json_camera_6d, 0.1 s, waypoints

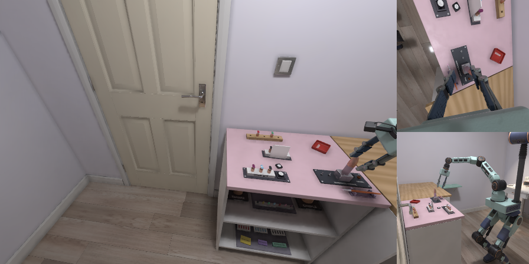R 593 104 585, 7 58 81, 13 -81 57, 45. Base. Camera 584, 0 -82 -57
{"arm": {"position": [0.593, 0.104, 0.585], "rotation": [-0.989, -0.070, 0.130, 0.132, -0.809, 0.573], "gripper": 0.045}, "base": [0.000, 0.000, 0.000]}

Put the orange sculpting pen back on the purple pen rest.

{"arm": {"position": [0.568, 0.094, 0.594], "rotation": [-0.990, -0.078, 0.121, 0.135, -0.793, 0.594], "gripper": 0.066}, "base": [0.000, 0.000, 0.000]}
